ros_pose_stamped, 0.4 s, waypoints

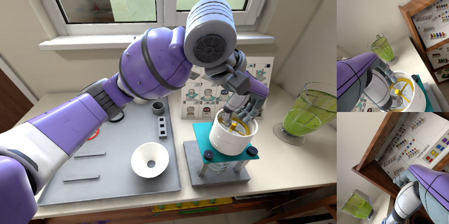R 264 -315 94, 98 21 0, 21 -98 0, 96, tips 15 -12 123, 21 106 124, 4 106 125, -13 107 122. L 450 -31 261, 1 -5 -100, -64 76 -4, 31, tips 16 -21 124, 21 -67 126, 3 -67 125, -12 -69 122. Base. Head 24 43. Camera 173 34 500, 66 30 -69, 41 -91 0
right_pose: {position: {x: 0.2639, y: -0.3146, z: 0.0940}, orientation: {x: -0.704, y: -0.074, z: -0.703, w: 0.074}}
right_gripper: {position: 0.0960}
right_thumb: {thumb_x: 0.0149, thumb_y: -0.0121, thumb_z: 0.1230}
right_index: {index_x: 0.0211, index_y: 0.1057, index_z: 0.1242}
right_middle: {middle_x: 0.0040, middle_y: 0.1064, middle_z: 0.1253}
right_ring: {ring_x: -0.0125, ring_y: 0.1067, ring_z: 0.1216}
left_pose: {position: {x: 0.4503, y: -0.0306, z: 0.2609}, orientation: {x: 0.343, y: -0.939, z: 0.025, w: 0.006}}
left_gripper: {position: 0.0309}
left_thumb: {thumb_x: 0.0157, thumb_y: -0.0212, thumb_z: 0.1238}
left_index: {index_x: 0.0213, index_y: -0.0672, index_z: 0.1256}
left_middle: {middle_x: 0.0034, middle_y: -0.0670, middle_z: 0.1253}
left_ring: {ring_x: -0.0121, ring_y: -0.0687, ring_z: 0.1220}
base: {forward: 0.0000, left: 0.0000, turn_left: 0.000}
head: {pan: 0.420, tilt: 0.758}

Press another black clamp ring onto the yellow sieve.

right_pose: {position: {x: 0.2638, y: -0.3147, z: 0.0939}, orientation: {x: -0.704, y: -0.074, z: -0.703, w: 0.074}}
right_thumb: {thumb_x: 0.0149, thumb_y: -0.0120, thumb_z: 0.1231}
right_index: {index_x: 0.0211, index_y: 0.1056, index_z: 0.1242}
right_middle: {middle_x: 0.0039, middle_y: 0.1063, middle_z: 0.1253}
right_ring: {ring_x: -0.0126, ring_y: 0.1067, ring_z: 0.1216}
left_pose: {position: {x: 0.4502, y: -0.0306, z: 0.2819}, orientation: {x: 0.343, y: -0.939, z: 0.026, w: 0.006}}
left_gripper: {position: 0.0277}
left_thumb: {thumb_x: 0.0155, thumb_y: -0.0247, thumb_z: 0.1245}
left_index: {index_x: 0.0208, index_y: -0.0673, index_z: 0.1251}
left_middle: {middle_x: 0.0037, middle_y: -0.0679, middle_z: 0.1252}
left_ring: {ring_x: -0.0130, ring_y: -0.0679, ring_z: 0.1219}
